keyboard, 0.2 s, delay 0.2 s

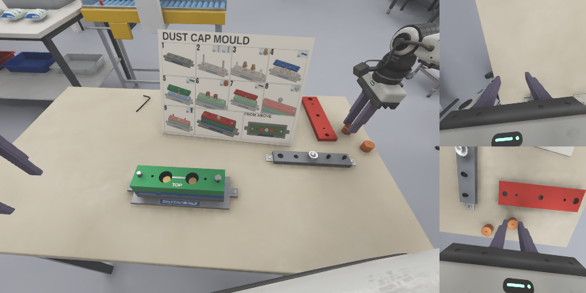R 427 433 444, 0 100 0, 6 0 100, 29. L -389 335 169, 0 100 0, 6 0 100, 70. Base. Camera 466, 0 77 63, 100 0 0

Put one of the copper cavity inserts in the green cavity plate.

R> a13 r17 s5 x10
